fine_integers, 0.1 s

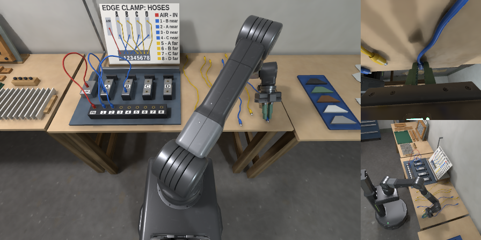R 397 -436 836, -70 -6 -71, 8 -100 0, 12. Base. Head 0 55. Camera -96 -2 1514, 57 0 -82, 0 -100 0
39700,-43607,83575,28745,1222,-11848,1244,0,0,0,-12,9599

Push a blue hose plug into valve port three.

39718,-43623,83590,28745,1222,-11851,34,-3,13,0,-7,9596
